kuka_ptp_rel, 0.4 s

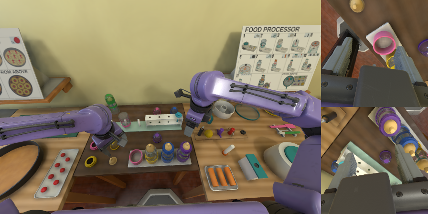R joints 109 52 93 126 -29 -120 -119, 372 -143 252, 0 0 -100, -83 56 0, 70. L joints 135 61 52 140 -47 -91 142, 336 189 166, 0 -1 -100, 71 -70 1, 76. Torso joints 786. Base. Camera 130 -3 641, 68 -2 -74, -4 -100 0

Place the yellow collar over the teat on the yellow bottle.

R: PTP_REL {A1 0.14, A2 0.09, A3 0.05, A4 -0.07, A5 0.25, A6 -0.14, A7 -0.04}
L: PTP_REL {A1 0.91, A2 29.69, A3 -9.30, A4 -0.80, A5 -10.51, A6 -16.63, A7 -13.36}
SET_torso({t1 -1.3})
